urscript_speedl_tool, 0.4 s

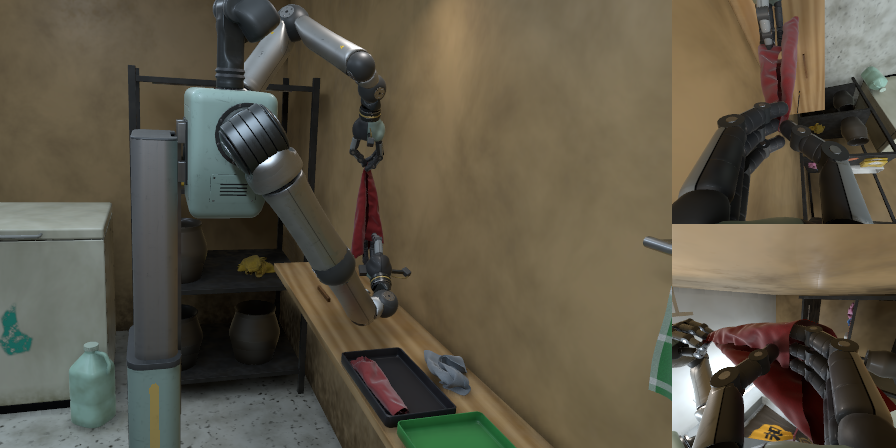R 141 435 1666, -11 -53 84, -6 85 53, 11, tips 0 -15 144, 23 13 146, 0 14 146, -23 13 146. L 100 201 1668, 2 91 42, -100 0 4, 0, tips 0 4 142, 23 -5 145, 0 -11 147, -23 -5 145. Base. Camera 691, 1 23 97, 100 -6 0

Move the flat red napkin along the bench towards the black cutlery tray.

speedl(in_tool([0.000, -0.002, 0.000, 0.00, 0.00, 0.00]), a=5) # right
rq_move(255) # right
set_thumb([0.000, 0.017, 0.000]) # right
set_index([0.000, -0.017, 0.000]) # right
set_middle([0.000, -0.014, 0.000]) # right
set_ring([0.000, -0.013, 0.000]) # right
speedl(in_tool([0.000, 0.000, 0.000, 0.00, 0.00, 0.00]), a=5) # left
rq_move(255) # left
set_thumb([0.000, 0.000, 0.000]) # left
set_index([0.000, 0.000, 0.000]) # left
set_middle([0.000, 0.000, 0.000]) # left
set_ring([0.000, 0.000, 0.000]) # left
set_base([0.000, 0.000, 0.000])
